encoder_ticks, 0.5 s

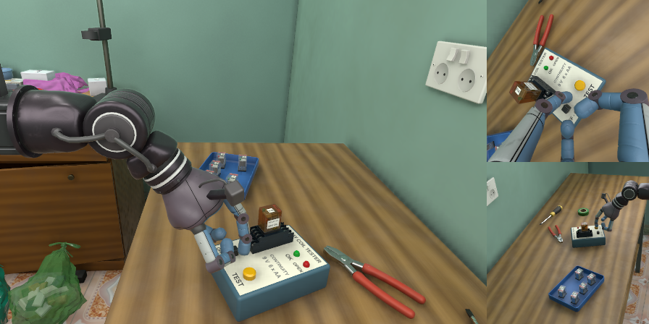R joints -54 79 79 0 -52 162, 495 602 84, 36 49 -79, -21 -79 -58, 9, tips 0 0 147, 16 9 108, -17 9 108. Torso joints 676. Camera 769 339 405, -66 62 -42, 67 74 4
1439,79,79,2047,1452,3896,9,0,0,147,16,9,108,-17,9,108,676

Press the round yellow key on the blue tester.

1458,94,93,2051,1395,3891,10,0,0,147,16,10,109,-17,9,108,676
